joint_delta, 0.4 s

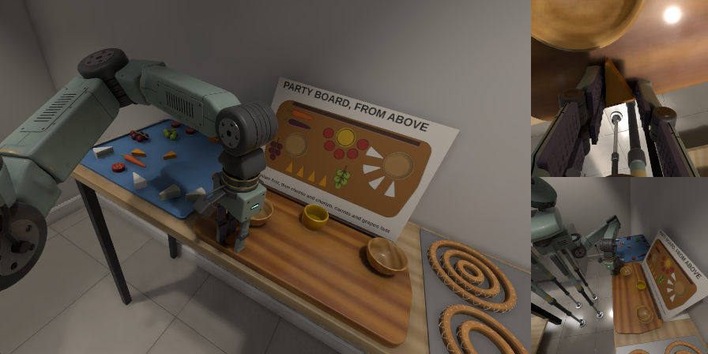R joints -9 107 72 128 66 92 94, 401 -300 41, 0 0 -100, -61 -80 0, 29. Torso joints 583. Base. Camera 83 -346 435, 81 1 -58, 13 -98 16

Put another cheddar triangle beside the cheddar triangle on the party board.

R492516460480464527511500 B500500500
